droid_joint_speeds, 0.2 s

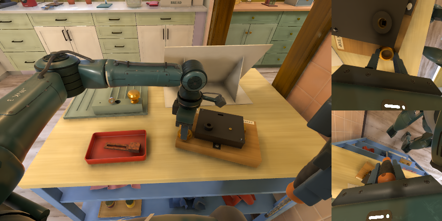R joints 130 42 -91 132 -51 89 33, 255 -121 265, -1 -1 -100, -83 55 0, 33. L joints 85 28 -91 97 85 -88 -19, 460 83 62, 1 0 -100, -100 -3 -1, 37. Torso joints 374. Base. Head 19 42. Camera 108 28 469, 70 25 -67, 33 -94 0

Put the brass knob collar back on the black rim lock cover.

[0.00, 0.00, 0.00, 0.00, 0.00, 0.00, 0.00, 1.00, 0.03, 0.00, 0.02, 0.01, 0.03, -0.03, 0.00, 0.75, 0.000, 0.000, 0.000, 0.00, 0.00, 0.00]
